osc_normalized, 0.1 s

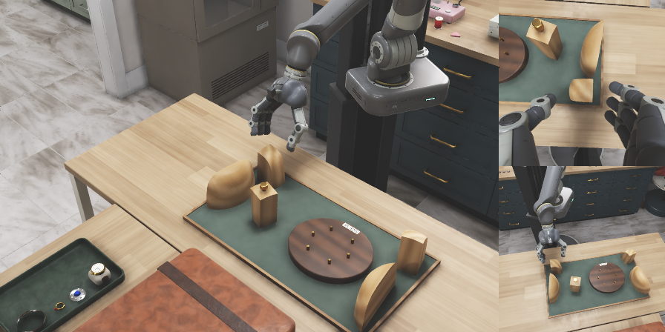R 238 -452 161, 20 -37 -91, -88 -48 0, 92, tips 0 -59 176, 30 57 178, 0 56 178, -30 57 178. Base. Camera 1592 -913 1198, -75 21 -62, 29 96 -3

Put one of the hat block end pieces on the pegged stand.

[0.017, -0.021, -0.076, 0.000, 0.000, 0.000, -0.13, 0.000, 0.034, 0.000, 0.000, -0.031, 0.000, 0.000, -0.033, 0.000, 0.000, -0.029, 0.001, 0.000, 0.000, 0.000]
